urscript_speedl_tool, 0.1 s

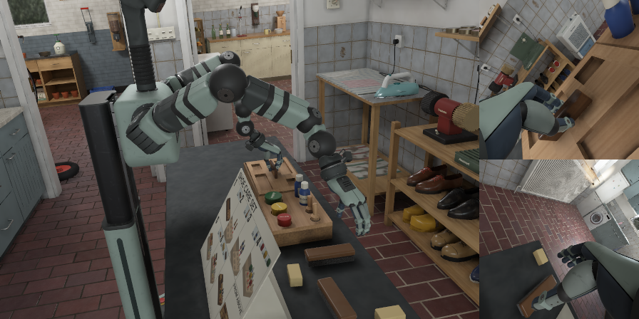R 233 530 816, 0 100 0, 48 0 -88, 76, tips 13 -5 105, 18 84 105, 3 84 105, -11 84 102. L 85 633 1392, 2 100 -3, -100 2 -9, 11, tips 13 -25 105, 18 -49 107, 3 -49 106, -10 -48 102. Base. Camera 728, -3 39 92, 100 8 0

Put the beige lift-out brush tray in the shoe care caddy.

speedl(in_tool([0.000, 0.000, 0.000, 0.00, 0.00, 0.00]), a=5) # right
rq_move(14) # right
set_thumb([0.000, 0.000, 0.000]) # right
set_index([0.000, 0.000, 0.000]) # right
set_middle([0.000, 0.000, 0.000]) # right
set_ring([0.000, 0.000, 0.000]) # right
speedl(in_tool([0.000, 0.000, 0.000, 0.00, 0.00, 0.00]), a=5) # left
rq_move(196) # left
set_thumb([0.000, 0.029, -0.001]) # left
set_index([-0.003, -0.060, -0.004]) # left
set_middle([0.000, -0.036, 0.000]) # left
set_ring([0.000, -0.036, 0.000]) # left
set_base([0.000, 0.000, 0.00])
